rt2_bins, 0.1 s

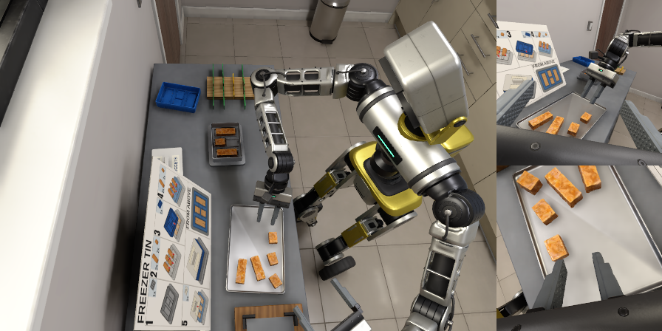R 440 -6 61, 31 43 -85, 81 -58 0, 34. L 452 261 220, 16 -98 -7, -99 -15 -8, 110. Base. Camera 701 256 1028, -26 -42 -87, -91 40 8

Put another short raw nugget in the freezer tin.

0 127 140 128 128 130 141 176 128 128 128 128 128 128 0 128 128 128
